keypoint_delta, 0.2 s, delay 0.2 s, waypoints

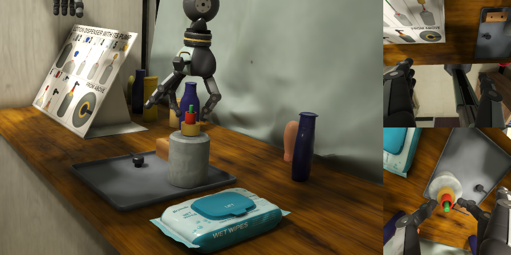R 9 217 930, -4 100 2, -94 -5 34, 41, tips 0 -30 145, 23 95 136, 0 28 146, -23 95 135. L -325 15 1197, 0 100 0, 51 0 -86, 126, tips 0 76 145, 23 -74 147, 0 -74 147, -23 -74 147. Base. Camera 389, 1 26 96, 100 -5 0

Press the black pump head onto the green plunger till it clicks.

R495465503504501499495501502t500499500i500508494m500501500r500507495 L500500500500500500500499500 B500500500
